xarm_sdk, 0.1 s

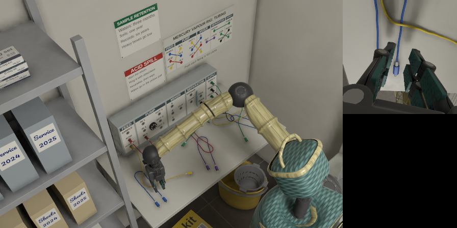R 672 156 67, -5 1 -100, -31 -95 1, 26. Base. Camera -166 687 1539, 56 -44 -71, -67 -74 -7
arm.set_servo_cartesian([671.9, 155.7, 66.5, 179.6, 2.8, -18.0])
arm.set_gripper_position(200)
base.move(0.0, 0.0, 0.0)

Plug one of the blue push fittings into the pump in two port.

arm.set_servo_cartesian([659.0, 193.0, 57.3, 179.8, 3.3, -10.0])
base.move(0.1, 0.0, 0.0)
